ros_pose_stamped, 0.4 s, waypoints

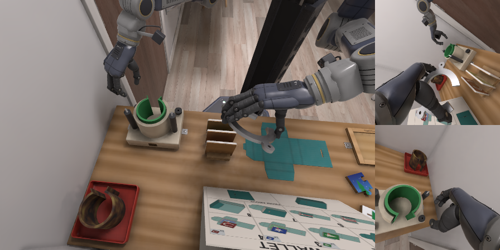R 560 -172 180, 0 0 -100, 100 7 0, 43, tips 15 19 124, 24 77 125, 6 77 125, -10 40 66, -21 39 59. L 447 194 251, 44 -2 -90, -41 88 -22, 96, tips 15 23 118, 21 -110 122, 4 -110 123, -13 -106 122, -27 -101 104. Base. Camera 706 260 640, -34 -37 -86, -72 70 -2
right_pose: {position: {x: 0.5601, y: -0.1723, z: 0.1799}, orientation: {x: -0.682, y: -0.731, z: 0.000, w: 0.002}}
right_gripper: {position: 0.0427}
right_thumb: {thumb_x: 0.0147, thumb_y: 0.0192, thumb_z: 0.1244}
right_index: {index_x: 0.0239, index_y: 0.0768, index_z: 0.1255}
right_middle: {middle_x: 0.0061, middle_y: 0.0769, middle_z: 0.1252}
right_ring: {ring_x: -0.0096, ring_y: 0.0404, ring_z: 0.0656}
right_little: {little_x: -0.0214, little_y: 0.0387, little_z: 0.0594}
left_pose: {position: {x: 0.4471, y: 0.1941, z: 0.2515}, orientation: {x: -0.231, y: 0.946, z: -0.064, w: 0.218}}
left_gripper: {position: 0.0960}
left_thumb: {thumb_x: 0.0149, thumb_y: 0.0228, thumb_z: 0.1178}
left_index: {index_x: 0.0214, index_y: -0.1103, index_z: 0.1221}
left_middle: {middle_x: 0.0042, middle_y: -0.1096, middle_z: 0.1234}
left_ring: {ring_x: -0.0132, ring_y: -0.1057, ring_z: 0.1224}
left_little: {little_x: -0.0274, little_y: -0.1010, little_z: 0.1041}
base: {forward: 0.0000, left: 0.0000, turn_left: 0.000}

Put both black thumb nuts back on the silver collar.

right_pose: {position: {x: 0.5606, y: -0.1765, z: 0.1284}, orientation: {x: -0.682, y: -0.732, z: 0.000, w: 0.000}}
right_gripper: {position: 0.0369}
right_thumb: {thumb_x: 0.0147, thumb_y: 0.0200, thumb_z: 0.1244}
right_index: {index_x: 0.0239, index_y: 0.0735, index_z: 0.1255}
right_middle: {middle_x: 0.0063, middle_y: 0.0734, middle_z: 0.1252}
right_ring: {ring_x: -0.0096, ring_y: 0.0404, ring_z: 0.0666}
right_little: {little_x: -0.0204, little_y: 0.0387, little_z: 0.0594}
left_pose: {position: {x: 0.4469, y: 0.1942, z: 0.2519}, orientation: {x: -0.231, y: 0.946, z: -0.064, w: 0.218}}
left_thumb: {thumb_x: 0.0124, thumb_y: 0.0128, thumb_z: 0.1207}
left_index: {index_x: 0.0189, index_y: -0.0965, index_z: 0.1261}
left_middle: {middle_x: 0.0052, middle_y: -0.1037, middle_z: 0.1244}
left_ring: {ring_x: -0.0118, ring_y: -0.0998, ring_z: 0.1241}
left_little: {little_x: -0.0278, little_y: -0.1022, little_z: 0.1032}
base: {forward: 0.0002, left: 0.0000, turn_left: 0.000}
